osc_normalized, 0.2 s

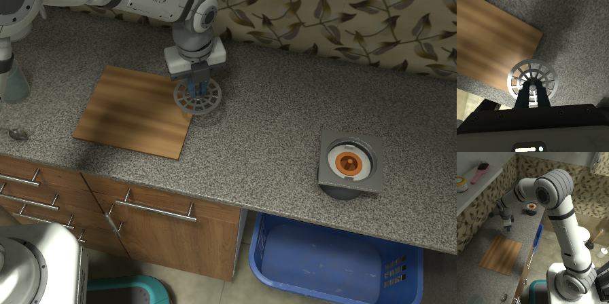R 426 -365 122, 0 0 -100, 22 -98 0, 13. Camera -154 -359 861, 50 -7 -87, -9 -100 2

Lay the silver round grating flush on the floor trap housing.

[-0.146, -0.257, -0.003, 0.000, 0.000, 0.000, 1.00]
